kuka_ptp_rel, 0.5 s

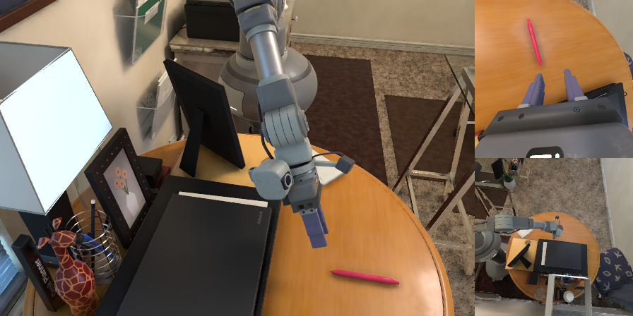R joints -44 61 23 74 3 22 93, 351 626 871, -3 54 -84, 71 61 36, 40. Torso joints 114. Camera 758 949 1468, -43 -64 -63, -83 55 0

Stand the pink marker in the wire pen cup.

PTP_REL {A1 -7.56, A2 18.44, A3 -0.71, A4 -33.43, A5 1.66, A6 29.06, A7 3.43}
